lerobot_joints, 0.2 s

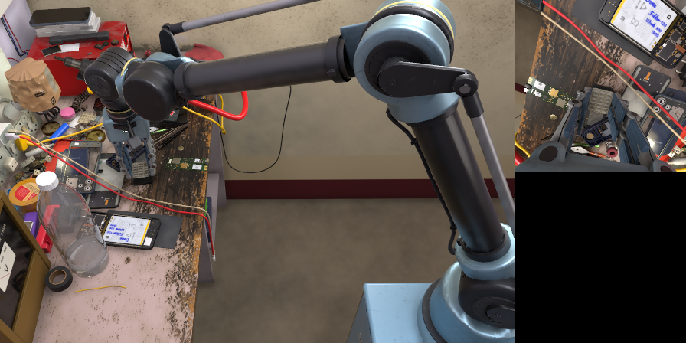R joints -67 33 113 -1 90 57, 556 714 804, 0 0 -100, -18 98 0, 39. Camera -159 439 1588, 66 1 -75, 0 -100 -1
{"j1.pos": -67.5, "j2.pos": 32.6, "j3.pos": 113.5, "j4.pos": -0.9, "j5.pos": 89.9, "j6.pos": 57.2, "grip.pos": 33}

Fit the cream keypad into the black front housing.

{"j1.pos": -67.5, "j2.pos": 33.1, "j3.pos": 114.3, "j4.pos": -1.1, "j5.pos": 89.8, "j6.pos": 57.6, "grip.pos": 30}
